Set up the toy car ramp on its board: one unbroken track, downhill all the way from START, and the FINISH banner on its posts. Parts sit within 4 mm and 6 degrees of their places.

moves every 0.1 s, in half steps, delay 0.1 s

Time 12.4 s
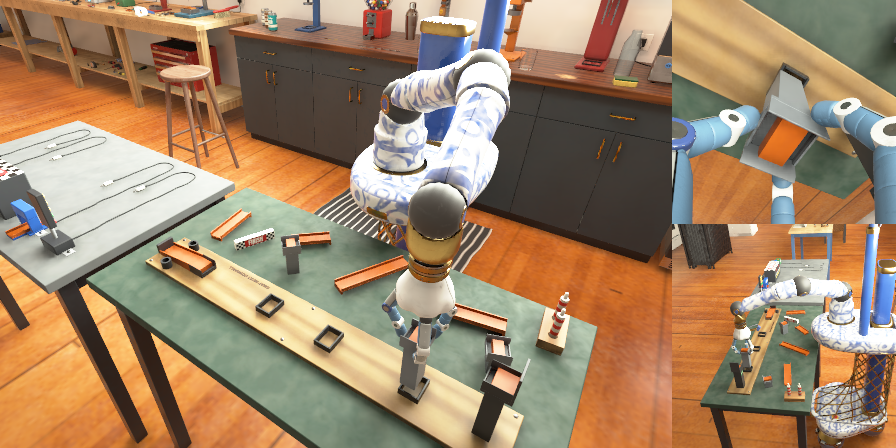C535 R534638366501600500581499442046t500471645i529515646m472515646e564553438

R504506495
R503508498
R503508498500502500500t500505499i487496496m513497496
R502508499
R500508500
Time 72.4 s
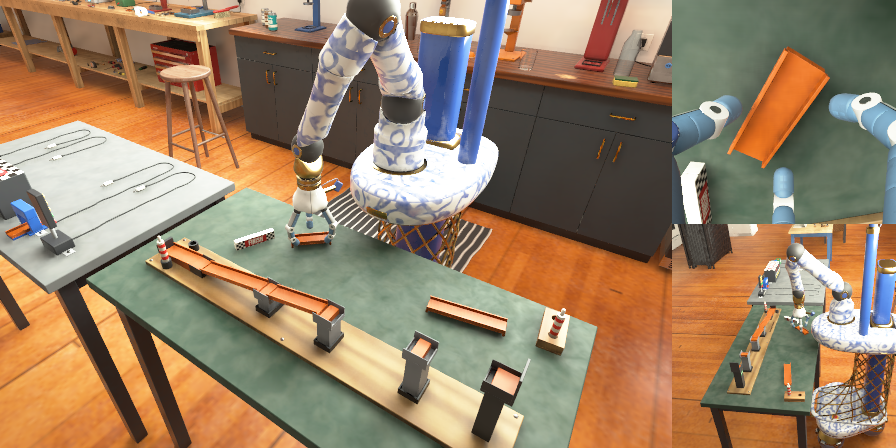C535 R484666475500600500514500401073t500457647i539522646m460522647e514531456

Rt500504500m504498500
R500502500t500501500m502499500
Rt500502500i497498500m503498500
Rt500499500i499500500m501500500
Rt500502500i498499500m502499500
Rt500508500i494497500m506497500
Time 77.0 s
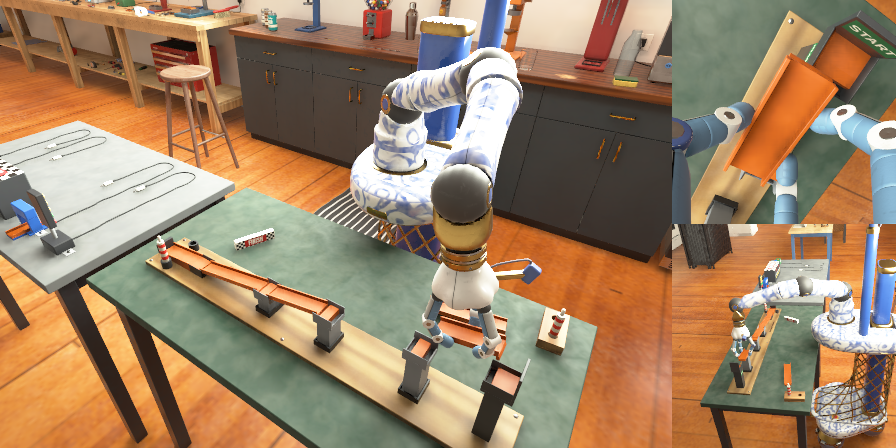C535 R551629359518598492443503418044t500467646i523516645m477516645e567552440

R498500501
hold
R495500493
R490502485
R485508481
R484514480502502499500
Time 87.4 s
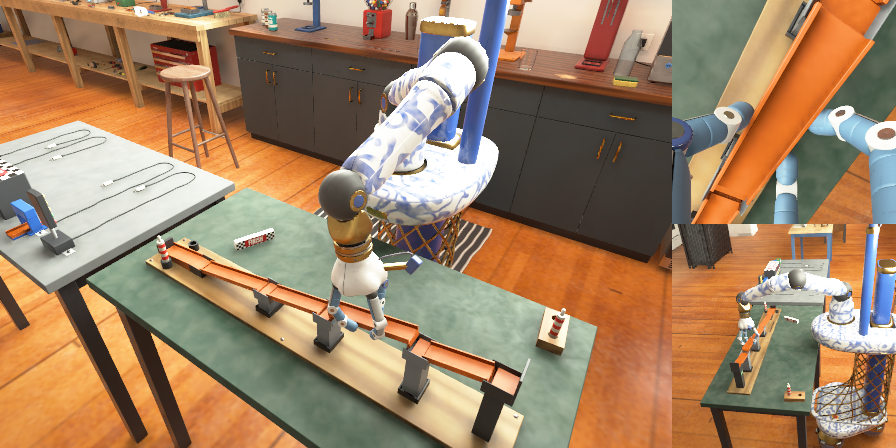C535 R514641377518598491443503418042t500466647i522516645m478516645e554548438

R500514500
R500512500
R498508501e505508497
R498506501
hold
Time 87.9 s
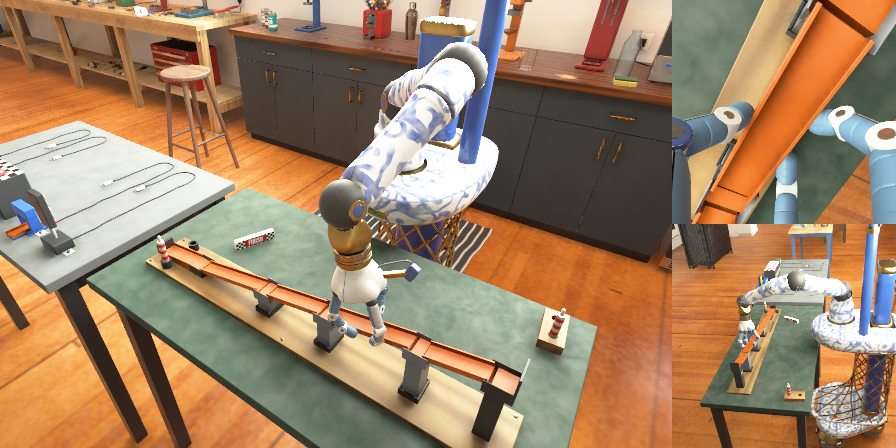C535 R514644377518598491443503418042t500466647i522516645m478516645e554551437

hold
Rt500507498i497495499m503495499
Rt500502500i499498500m501498500
Rt500499500i501500500m499500500
Rt500499500i501501500m499501500
Rt500498500i502501500m498501500
Rt500498500i502501500m497501500
Rt500494499i508503500m492503500
Rt500490500i513505501m486505501
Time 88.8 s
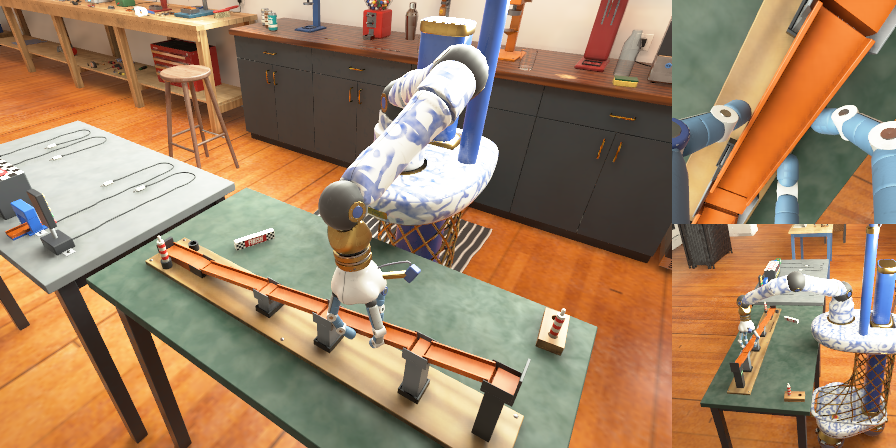C535 R514645377518598491443503418048t500463647i524518645m476518645e554551437

R500500500i514505501m486505501
hold
Ri506502501
Rm497501501
R500498500
R500486500i501500500
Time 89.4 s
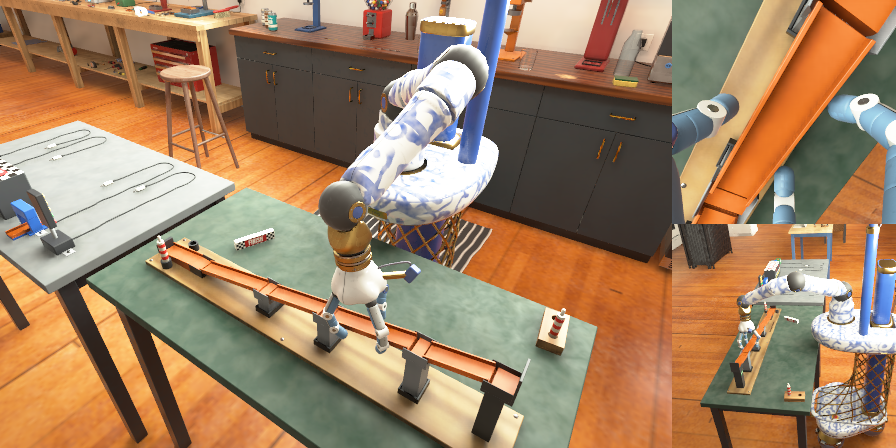C535 R514645377518598491443503418075t500454647i539523647m461523646e554551437

R503472500500498500500
R514454502500496500500
R528442505501492502500
R558448510501488504500
R585462514502486506500e563472534
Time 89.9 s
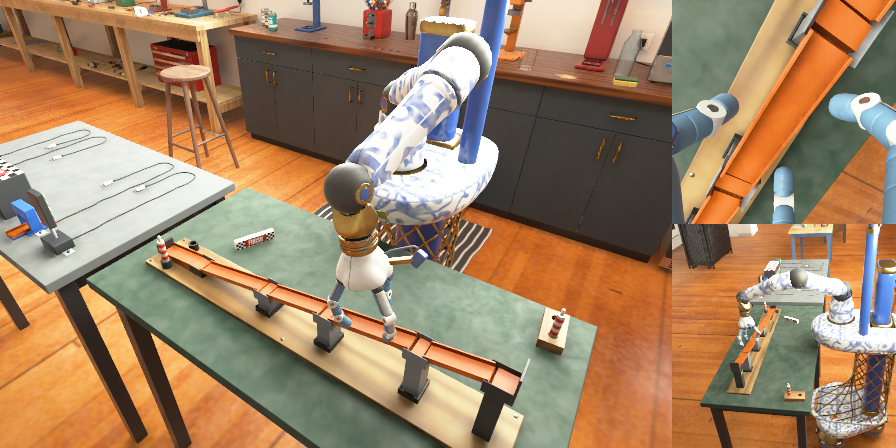C535 R518634378517598492446502416076t500454647i540523647m460523647e559543442

R599478516503484505500e568480535
R600492518503484505500
R602500517503482505500
R602502517502480506500
R602504517502480506500
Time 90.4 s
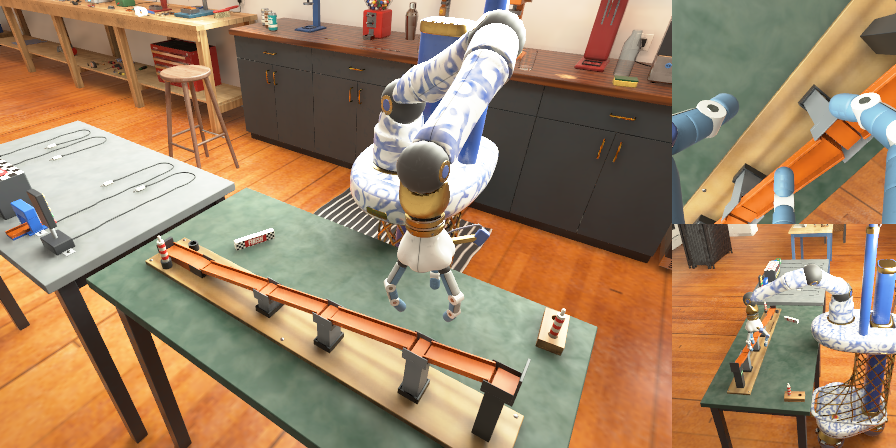C535 R543631382513599495458501409076t500454647i540523647m460523647e573539450

R602504517502480506500e557502533
R603504518502482506500
R603506518502480506500
R600504518502480506500
R601504515501482504500
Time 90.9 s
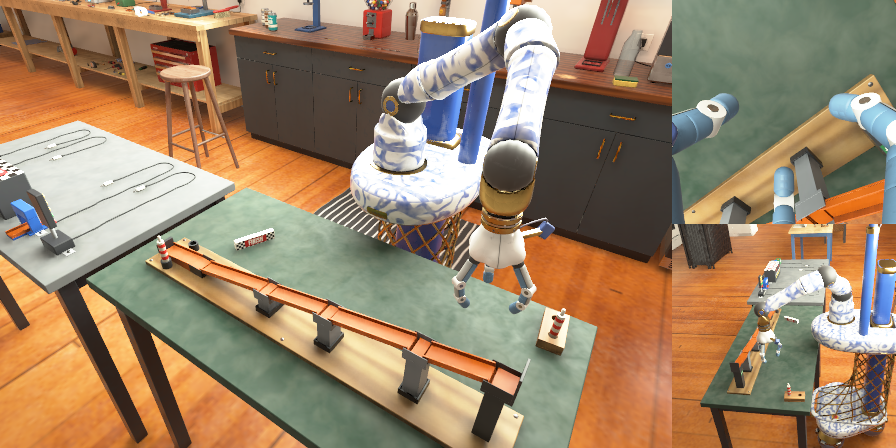C535 R571632387507600499476501403076t500454647i540523647m460523647e587539460

R605506517501482504500e545516530
R600506518501482504500e545520530
R595506517501484504500
R586510515501488504500
R570516512500490503500
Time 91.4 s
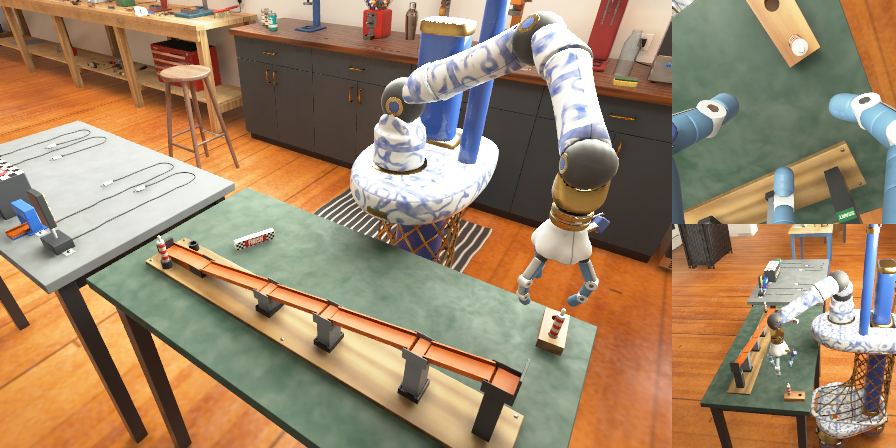C535 R600634392502600500494501400076t500454647i540523647m460523647e601544468

R551522511498492501500
R531522505500494500500
R514520502
R502512499
hold
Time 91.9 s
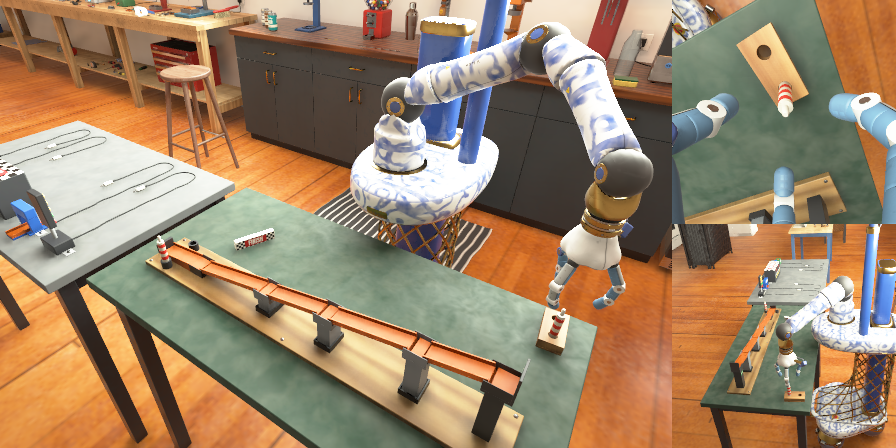C535 R610639393500600500499500400076t500454647i540523647m460523647e603547469

hold
hold
R498510501t500506500i495497500m505497500
R497522500t500512500i490494500m510494500
R496538498t500512500i489494500m511494500
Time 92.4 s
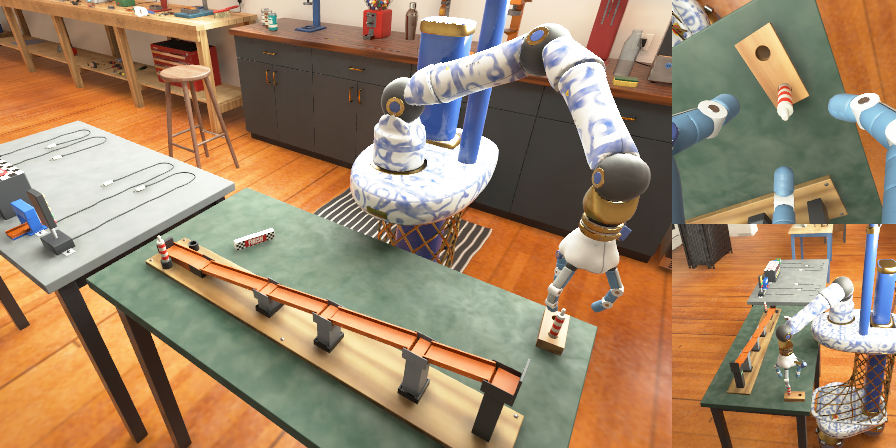C535 R610641393500600500499500400072t500456647i538522647m462522647e603548469

R499548498t500513500i489494500m511494500e510528490
R499546498t500513500i489494500m511493500
R499540498t500502499i498498499m503498499
R498530501t500506498i493496497m508495497
R498520501t500504500i496498500m504498500
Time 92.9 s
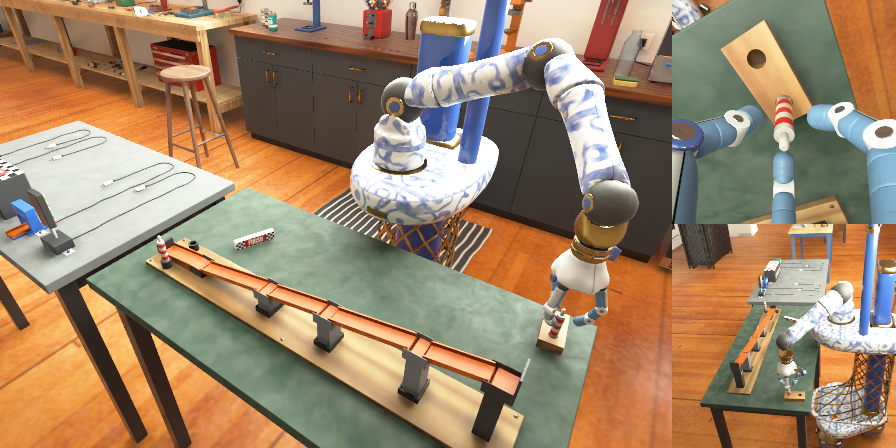C535 R609652393500600501499501400041t500472647i525514647m475514647e605554466

R500508500t500503500i497498500m503498500
R500502500t500504499i495497499m505497499
Rt500501500i498499500m501499500
Rt500503499i498499499m503498499
Rt500500501i500500501m500500501
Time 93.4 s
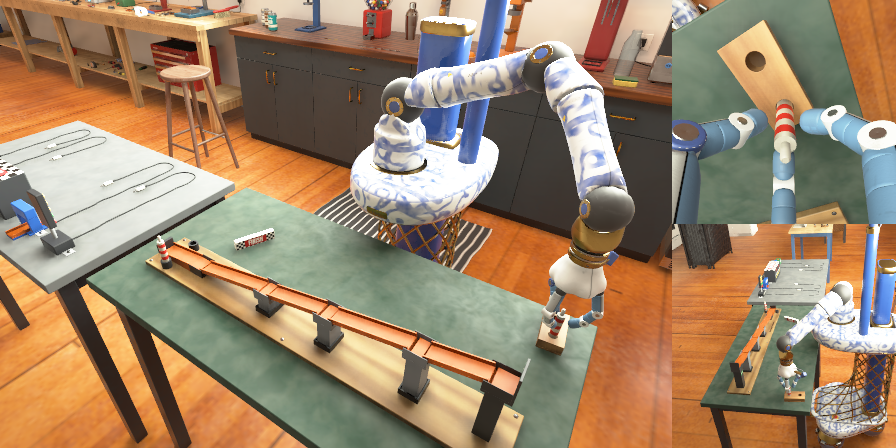C535 R610654393500600500499500400028t500478646i519511645m481511646e605555465

Rt500503501i498499501m503499501
Rt500503501
Rt500504500i497498500m504498500
Rt500505500i496498500m504497500
Rt500505500i496498500m504497500
Rt500505500i496498500m504497500
Rt500505500i496498500m505498500
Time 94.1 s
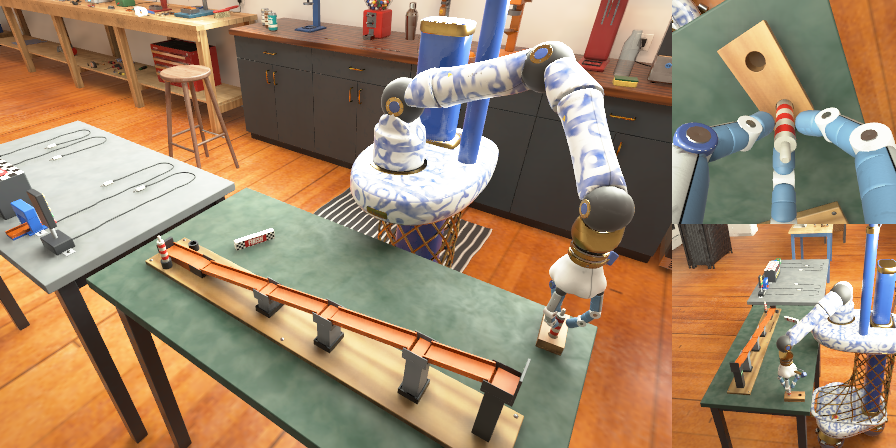C535 R610654393500600500499500400017t500485647i515509647m486508647e605555465

Rt500505500i496497500m505498500
Rt500502499i498499499m503499499
Rt500505497i493495496m507495495
Rt500509494i488493492m512492491
R500498500t500510494i486492492m514492491
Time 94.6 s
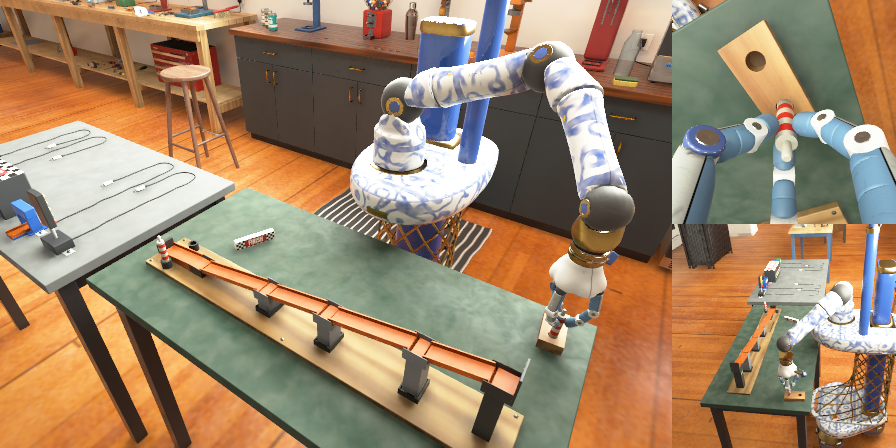C535 R610654393500600500499500400012t500487647i513508647m488507647e605555465

R500488500
R500476500m513493493
R498468501
R496464501
R480460507
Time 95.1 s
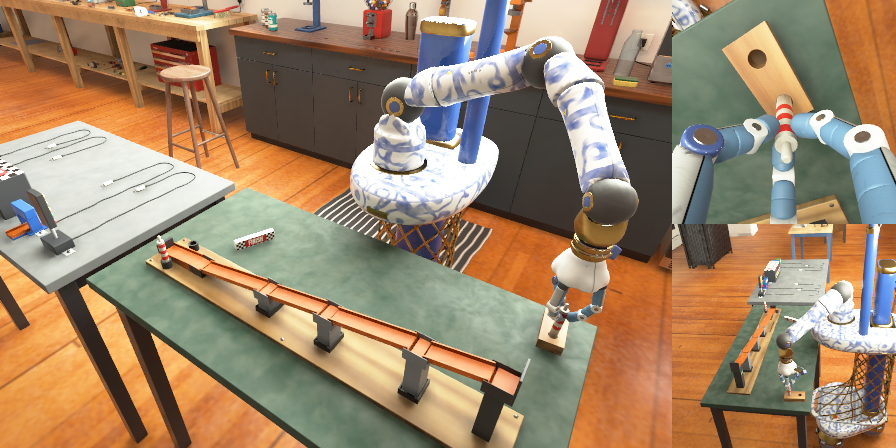C535 R609649393500600500499500400011t500488646i513507646m489506646e604551467

R460460516e490466517
R432468525501500502500e485460520
R411480533e477454516
R398488535e471452511
R397494538e469458507
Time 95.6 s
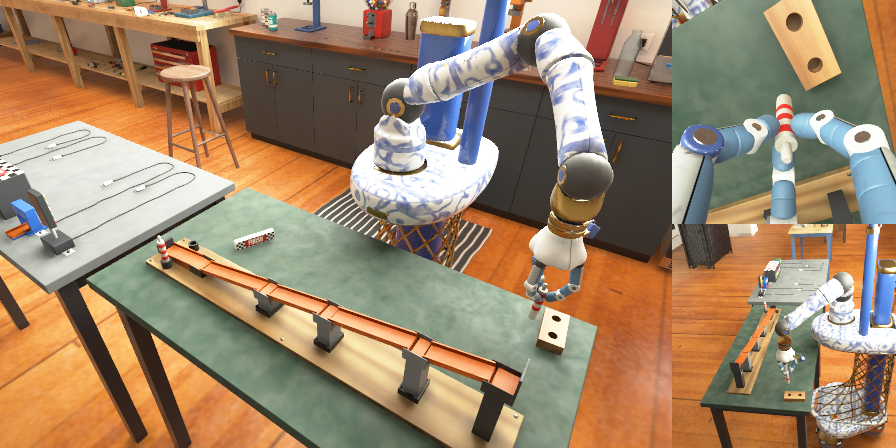C535 R596641398500600500499500400011t500488646i513507646m489506646e600542470

R395498539e466462504
R395498539e464464501
R394498537e463466496
R394498537e459470494
R394498537500500503500e455472492
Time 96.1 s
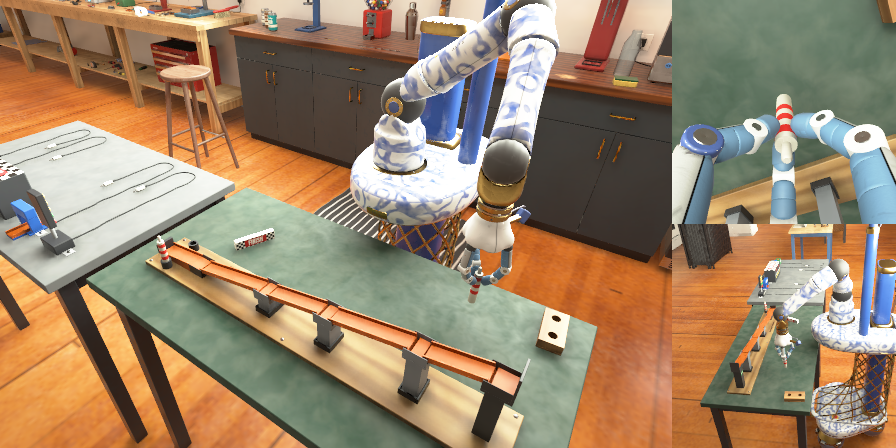C535 R568640409501600500499500400011t500488646i513507646m489506646e590531471

R394496537e454474490
R395496539e454478486
R397498538e453484484
R397498538e449486482
R397498538e446488482
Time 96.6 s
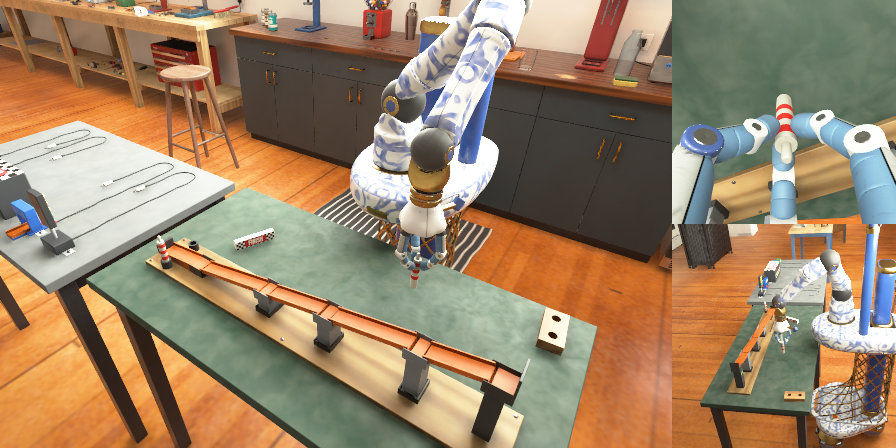C535 R539640419500600500499500400011t500488646i513507646m489506646e577524468

R395498539e445492480
R397498538e445494480
R397496538e442496480
R397496538e441500478
R397498538e438504477
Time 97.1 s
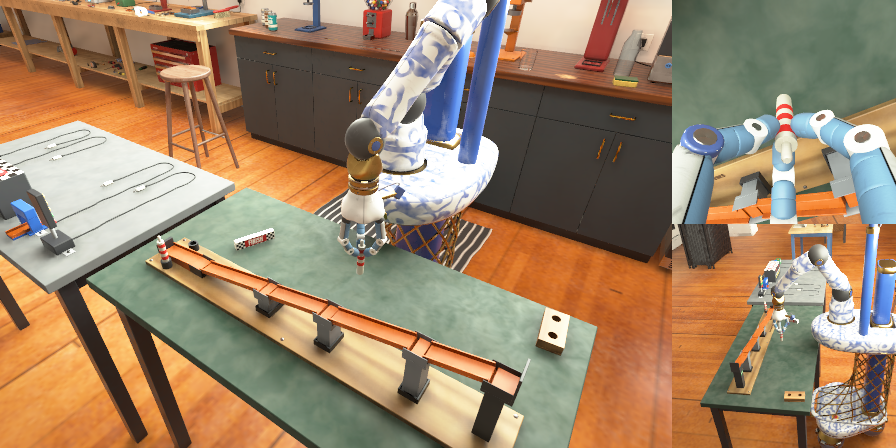C535 R511639430501600500499500400011t500488646i513507646m489506646e561522463

R396498536e436508479
R395498539e433510481
R395498539e431512482
R395498539e430516483
R395498539e429520486
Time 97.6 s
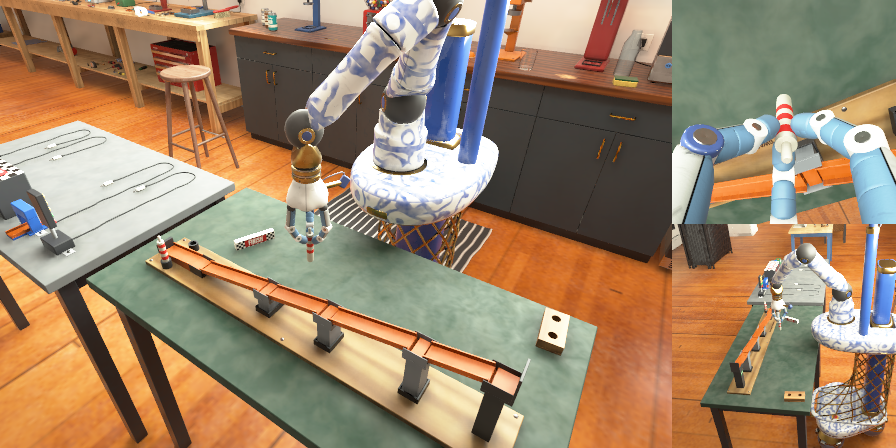C535 R483639440501600500499500400011t500488646i513507646m489506646e542524457

R397498538e427520490
R399498536e427522493
R399498536e426526495
R397498538e424530499
R395498539e423532505
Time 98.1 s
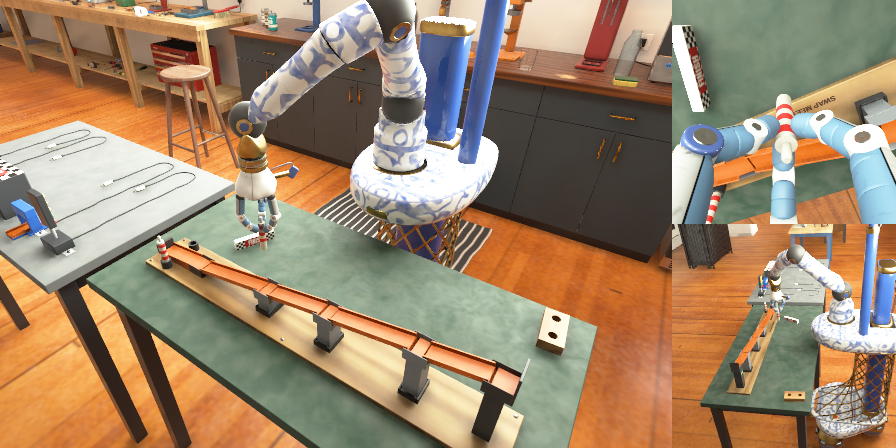C535 R455639450501600500499500400011t500488646i513507646m489506646e521530454

R398498539e424534509
R400498538e423538512
R399498536e422542518
R400500535e424544524
R409504534e429544528
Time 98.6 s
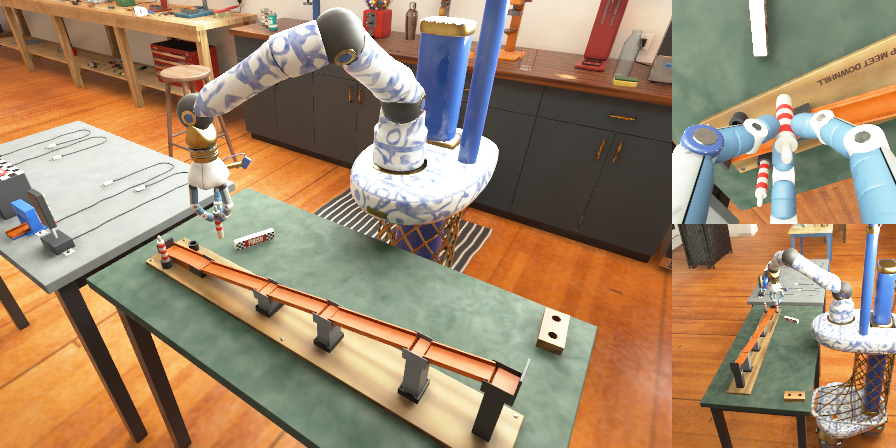C535 R426638461501600500499500400011t500488646i513507646m489506646e499541457

R425512528e441542524
R443520520e453538520
R468524510e472526512
R488522504497500502500e488514504
R496514501
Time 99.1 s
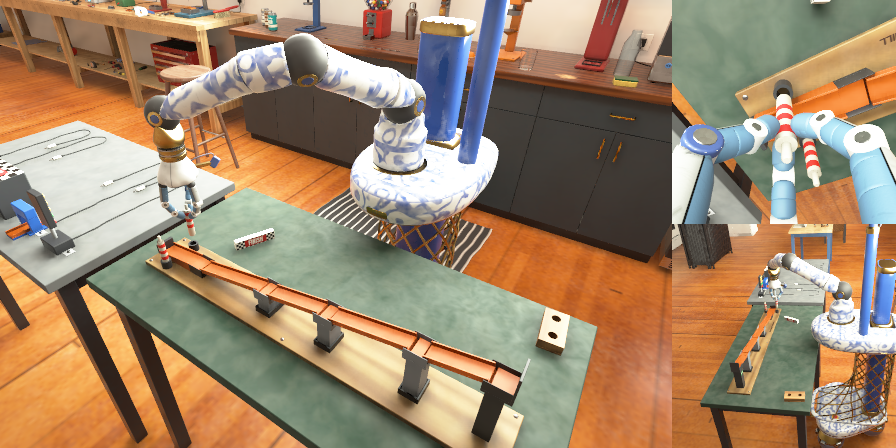C535 R408643468501600500499500400011t500488646i513507646m489506646e484552463

hold
hold
hold
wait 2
R502502499
R502506499
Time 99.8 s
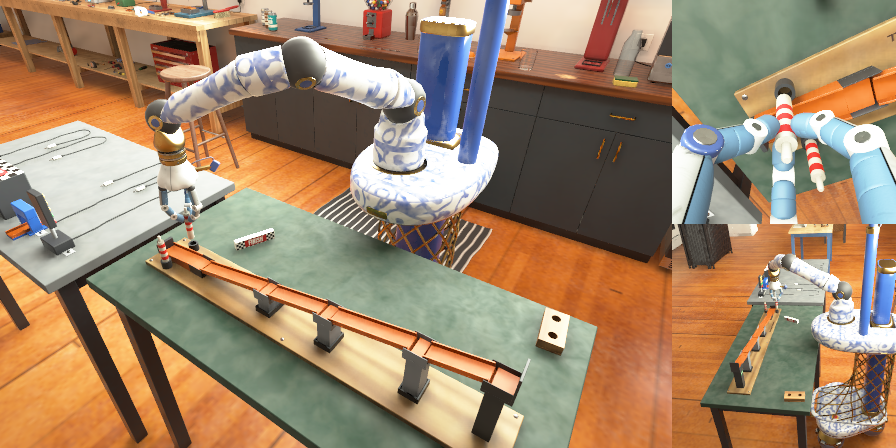C535 R408644468500600499499499400011t500488646i513507646m489506646e484553463

R500510500499500498500
R501510502
R501510502500500497500
R500510500
R500512500499500498500
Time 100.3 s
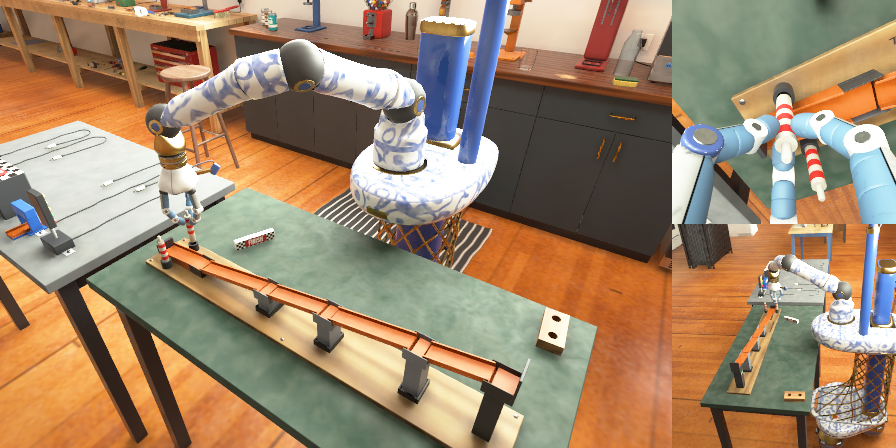C535 R408646468501600499499499400011t500488646i513507646m489506646e483554463

R500510500
R501510502t500509496i486493492
R500510500
R500510500
R500510500
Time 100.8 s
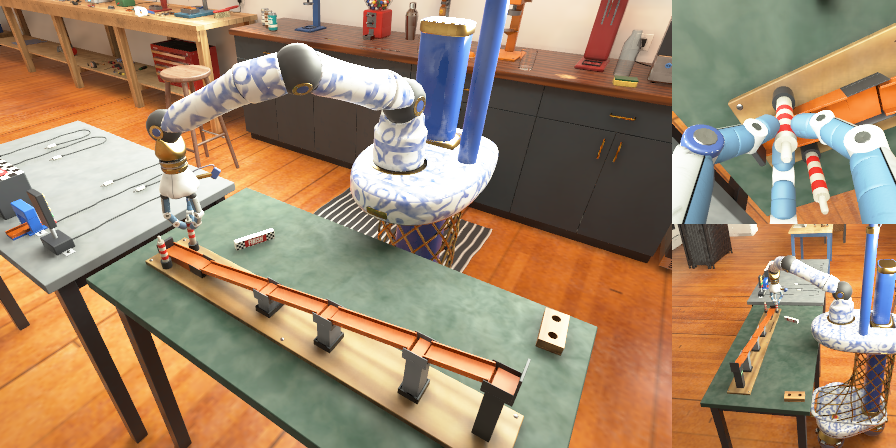C535 R408650468502600498499498400011t500488646i512507646m489506646e482556464

R500510500
R500510500
R500510500
R501508502
hold
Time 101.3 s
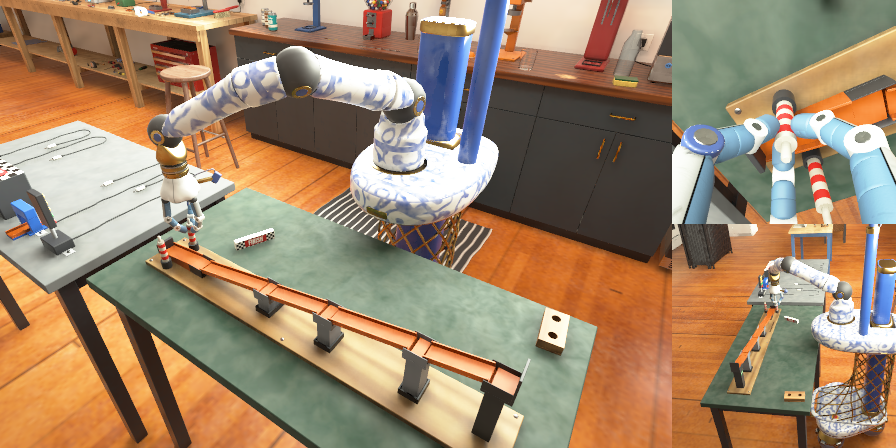C535 R408653468502600498499498400011t500488646i512507646m489506646e481557464

R502500499
hold
R500500500
Rt500507497i490495495m510495495
Rt500502499i496498498m503498498
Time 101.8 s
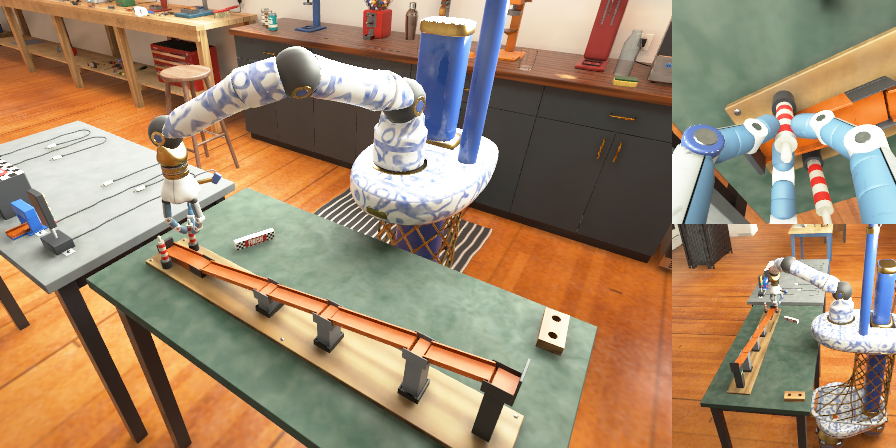C535 R408653468502600498499498400011t500488646i512507646m489506646e481557464

Rt500499500i501500500m499500500
Rt500499500i501501500m499501500
Rt500498500i502501500m499501500
Rt500498500i502501500m498501500
Rt500493500i505503500m495503500
Rt500488500i510505500m490506500
Rt500484500i514508500m486508500
Rt500484500i515508500m485509500
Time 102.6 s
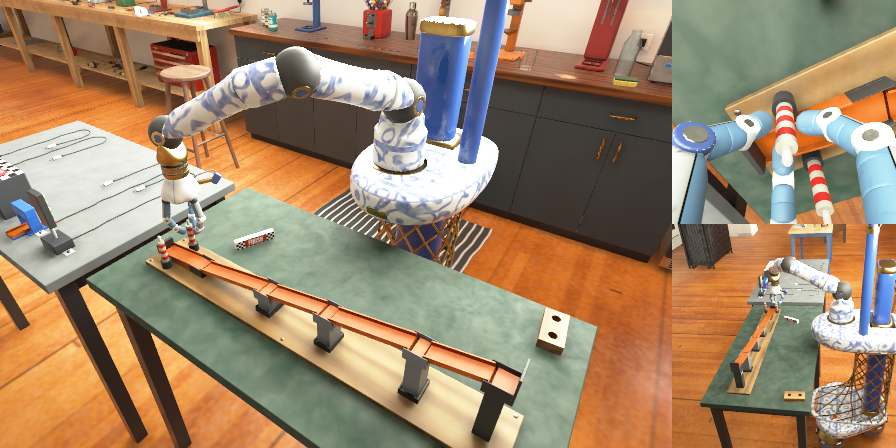C535 R408653468502600498499498400029t500477646i520512646m481510646e481557464

Rt500489500i510506500
Rt500494500
hold
hold
R500498500
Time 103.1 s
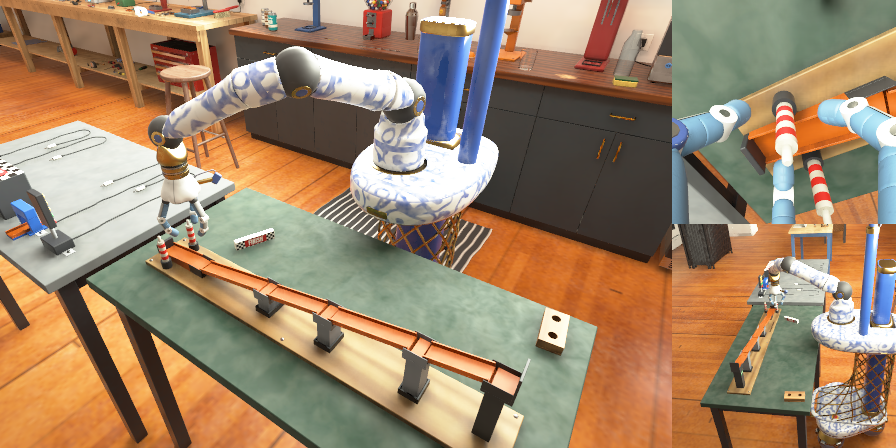C535 R408653468502600498499498400058t500463646i532519646m468518646e481557464

R500486500
R500472500
R502454499
R506440501500496500500e519470499
R530444508501486502500
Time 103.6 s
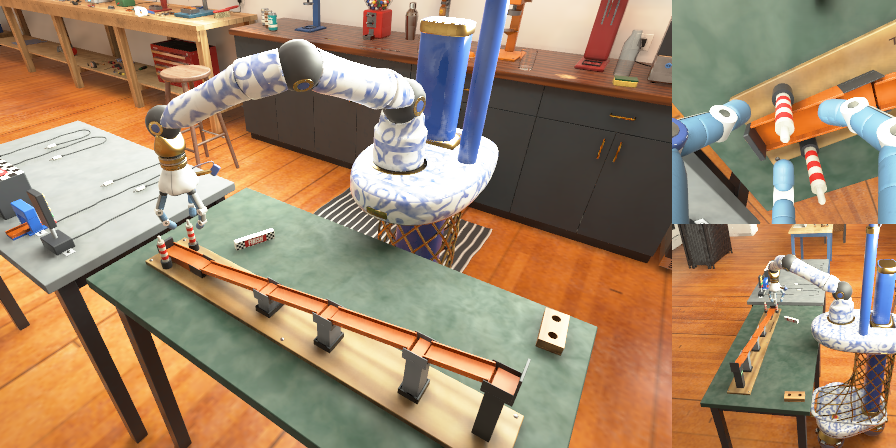C535 R408643468502600498501498400058t500463646i532519646m468518646e483552464

R559460515501478502500
R579490518503472500500
R587520520503468500500
R589538519502466499500
R585542521502466499500e534470500
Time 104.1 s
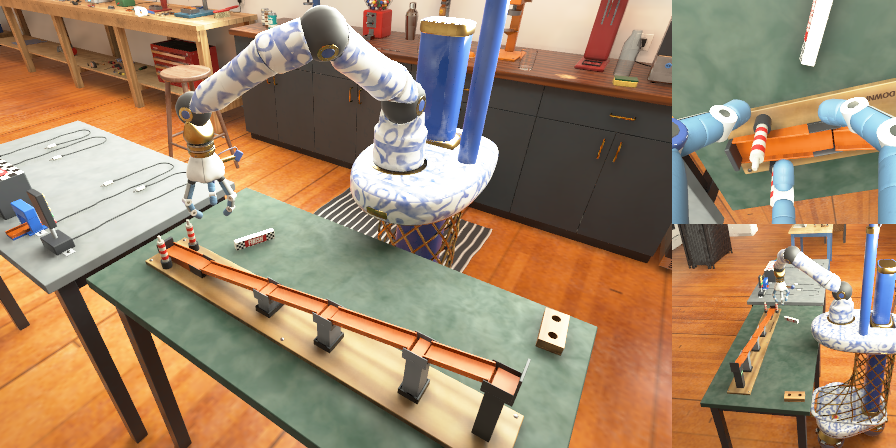C535 R426642472500600499523499403058t500463646i532519646m468518646e494539463

R579544518503468500500
R569542515503474500500
R555538513502480499500
R537536511500486500500
R521530505500490500500
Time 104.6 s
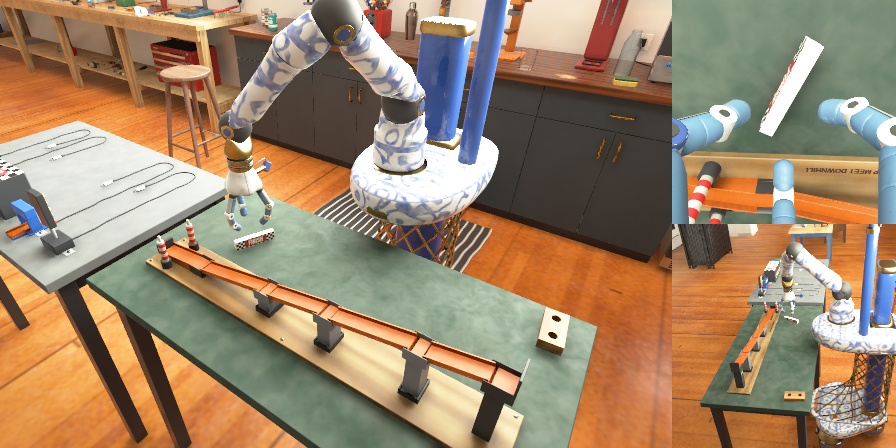C535 R445654477500600500548500412058t500463646i532519646m468518646e500533465

R509522503
R503512500
hold
R500498500500498500500
hold
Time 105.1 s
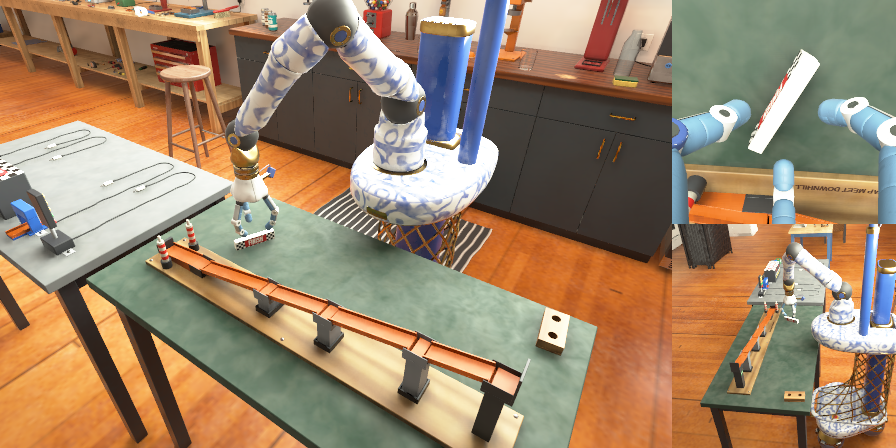C535 R446657477500600500550500413058t500463646i532519646m468518646e499534465

R500500500
R500502500t500503500i498499500m502499500
R500512500t500505500i493496500m504498500
R499524498i496498500
R499536498t500505500i496498500m504498500e480524489
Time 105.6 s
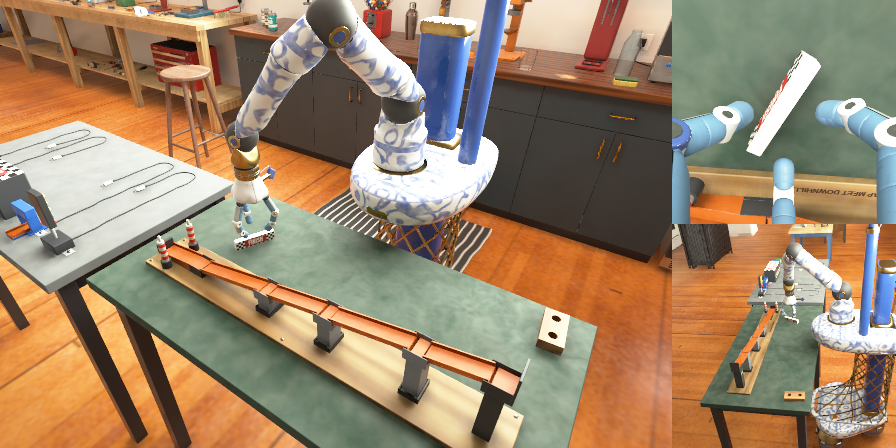C535 R446660477500600500550500414050t500467646i528516646m471517646e497535465

R500542500500502500500t500505500i496498500m504498500e479528490
R501536502m504498500e481522497
R501524502500500500500t500501500i498499500m502499500
R500510500t500505498i494496498m506496498
R500502500t500501500i499499500m501500500
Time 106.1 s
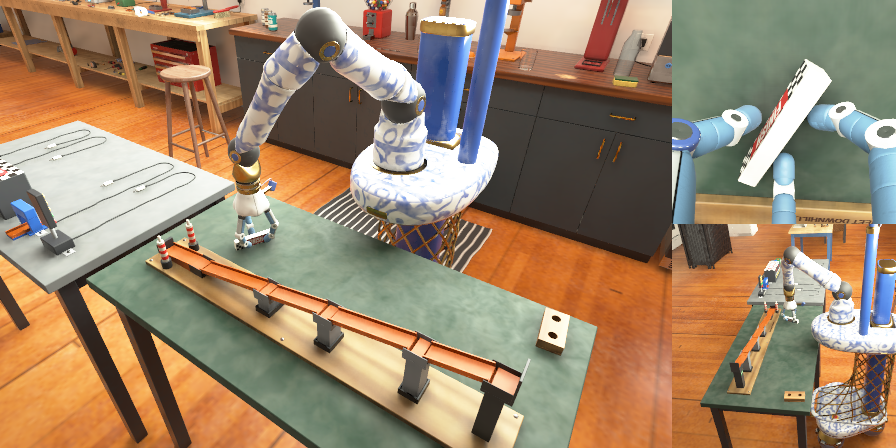C535 R446668477500600500550500413040t500472646i524514646m475514646e493540463

Rt500505499i495497499m505497499
Rt500498501i502501501m499501501
Rt500500501i500500501m500500501
Rt500505501i496498501m504498501
Rt500505500i496498500m504498500
Rt500504498i495497498m505497498
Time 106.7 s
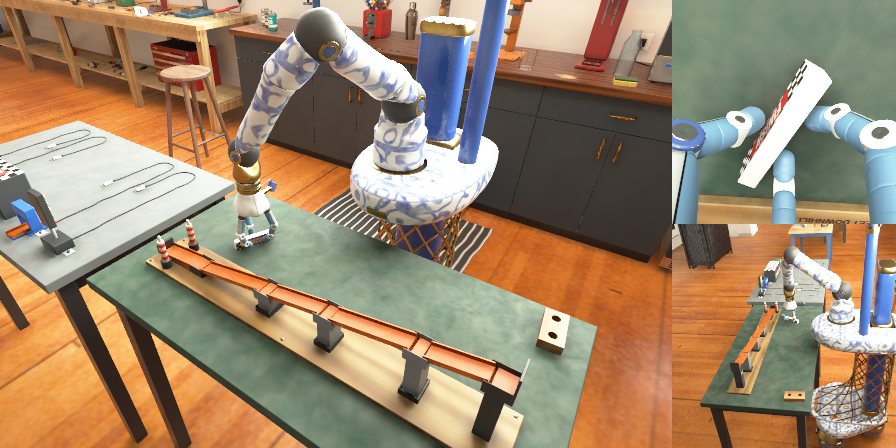C535 R446668477500600500550500413032t500477647i521512647m479512647e493540463

Rt500502500i499499500m501499500
Rt500504501i497498501m503498501
Rt500502501i498499501
Rt500499500i496498500m504498500
Rt500503499i498498499m502498499
Rt500507498i494496497m505496497
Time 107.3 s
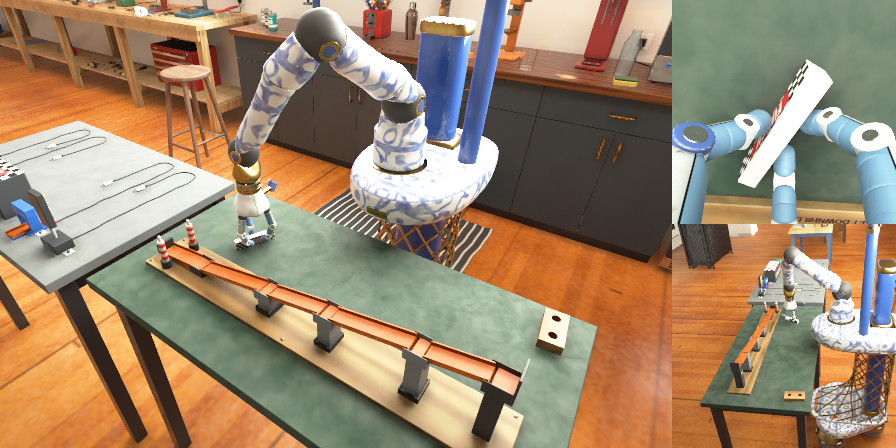C535 R446668477500600500550500413023t500479647i516510647m483510647e493540463

Rt500510496i491494495m509494495
Rt500510496i490494495m509494495
R500498500t500510496i492493496m509494496
R499486498500498500500t500510496i495493497m506494497
R496470498500496500500i497493498m504494498
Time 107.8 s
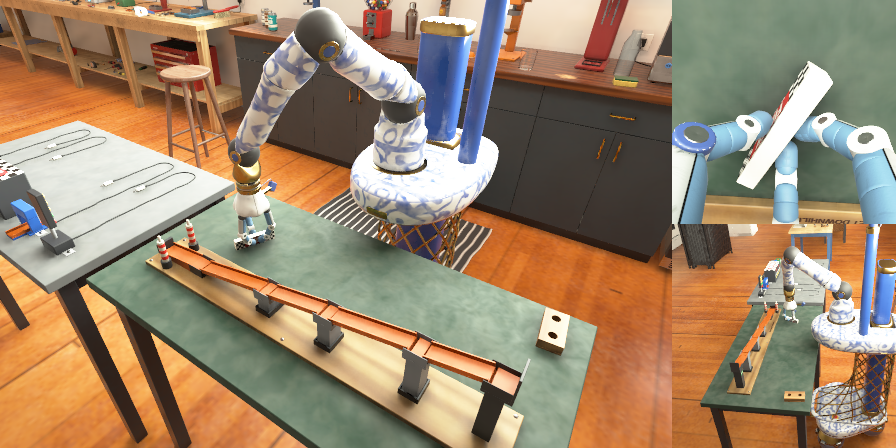C535 R446668477500600500550500413015t500482647i511509645m489509645e493540463

R484450494500494500500m502493498
R472438488501488502500
R454432479504484502500e521488495
R436428471504480502500i498492497e511498492
R427434468503478500500e497508495
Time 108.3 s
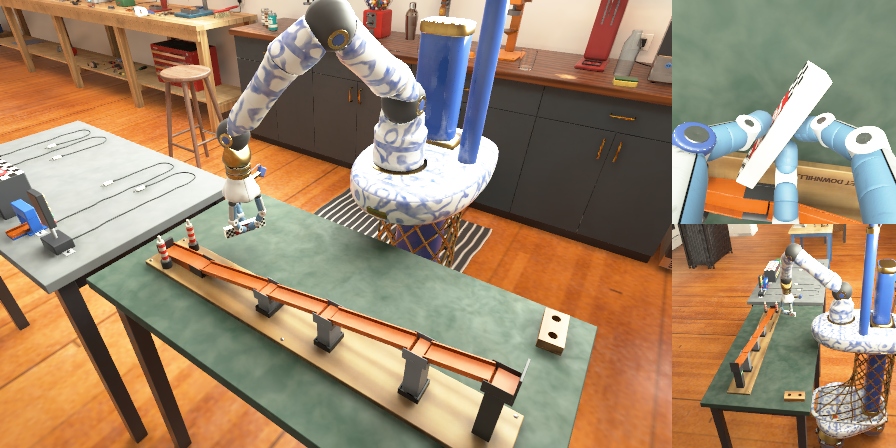C535 R440654474499600501557502418015t500481647i511509645m489509645e498535464

R420440466501476502500e484514499
R416444463502476503500i495495496m505495496
R416450463502478503500
R419460464501480504500
R421472467501482504500
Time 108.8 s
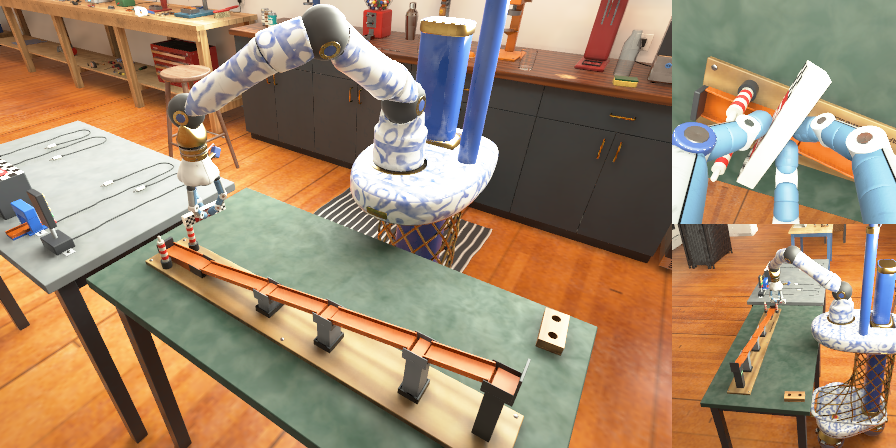C535 R419638465497600504573505432014t500481647i510509644m490509644e493540463

R435494472500486503500
R454516479500490503500
R475524488500492503500
R491522494
R499512498
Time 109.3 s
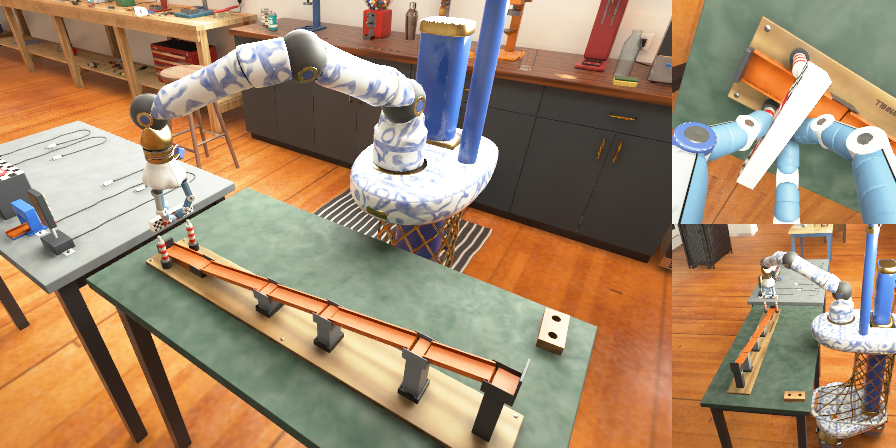C535 R403638459495600505581507442014t500482647i510509644m491509644e483551465

R500504500
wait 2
Ri497494498m503494498
R498502501
R498506501501500502500
R500508500e503508491
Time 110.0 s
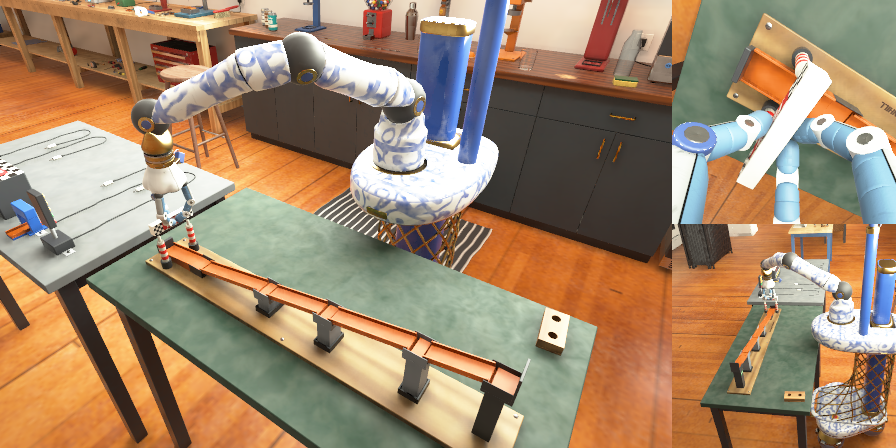C535 R403639459494600504581507442014t500482647i510509644m491509644e483551465

R500508500503498500500
R500510500503498500500
R501510502501500502500
R501510502
R500508500
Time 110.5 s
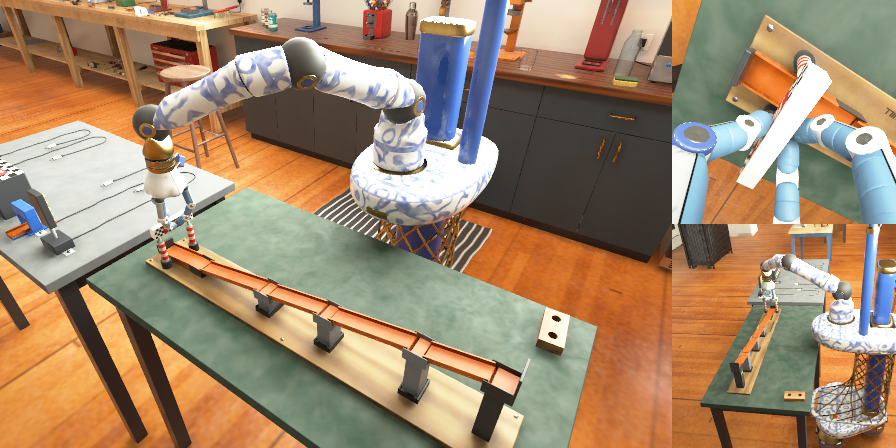C535 R403642459493600506581509443014t500482647i510509644m491509644e484553463

R500508500
R500508500
R500510500
R500510500i497493497m502493497
R500508500
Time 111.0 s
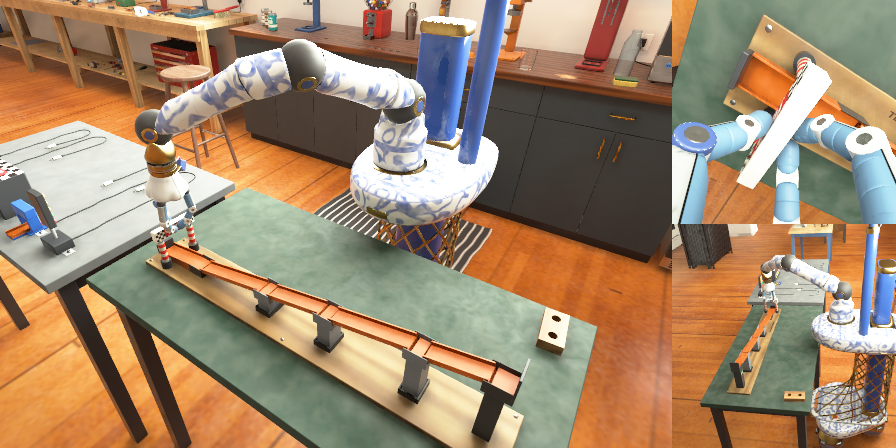C535 R403645459493600506581509443014t500482647i510509644m491509644e483554463

R500506500
Ri496494497m504495497
hold
hold
Rt500505498i498497499m502497499
Rt500499500i500499500m500499500
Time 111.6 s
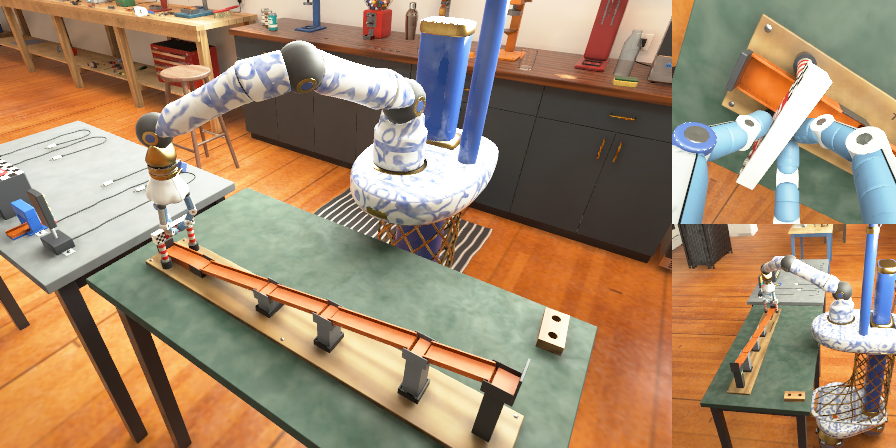C535 R403646459493600506581509443014t500482647i509509644m491509644e483554463

Ri501500500m499500500
Rt500498500i502501500m498501500
Rt500498500i503501500m497501500
Rt500498500i503502500m497501500
Rt500492499i510504501m490504501
Rt500488499i515507502m484507502
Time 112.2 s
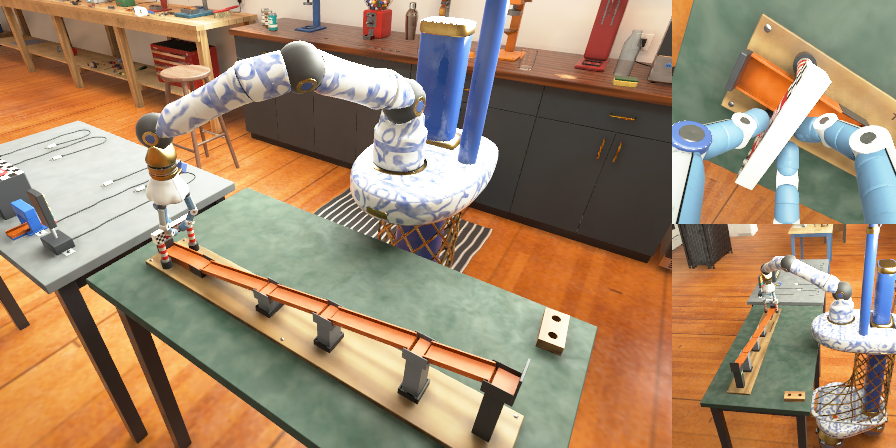C535 R403646459493600506581509443019t500478647i512510644m488510644e483555463

Rt500484499i520508502m480509502
Rt500483500i520509502m480510502
Rt500485500i517508501m483508501
hold
Rm494503500
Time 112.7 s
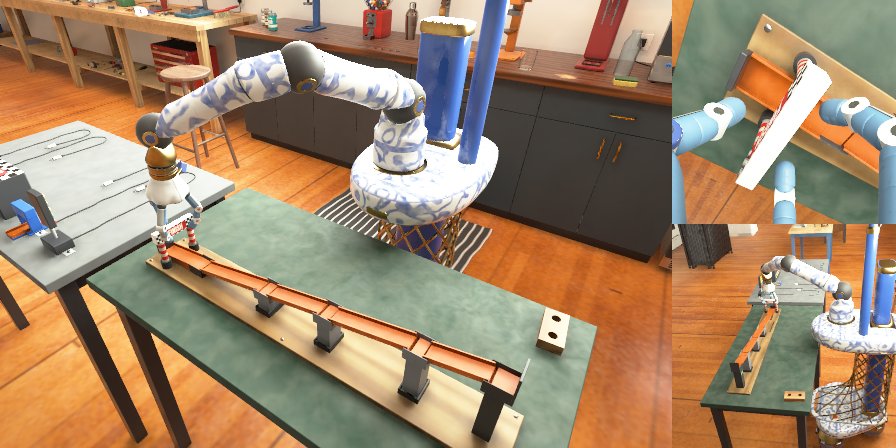C535 R403646459493600506581509443071t500455646i537522647m462522647e483555463

hold
hold
hold
R500492500
R500480500
R504462502
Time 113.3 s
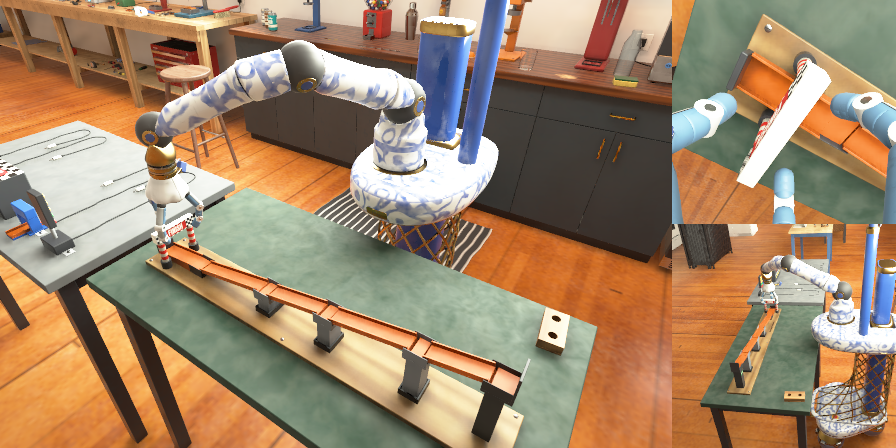C535 R403644459493600506581509443079t500453646i541524647m459524646e483554463

R515444507499500498500
R532432514498500497500
R552428522497500495500e543434509
R563430527495500493500e550430512
R565436530497500492500
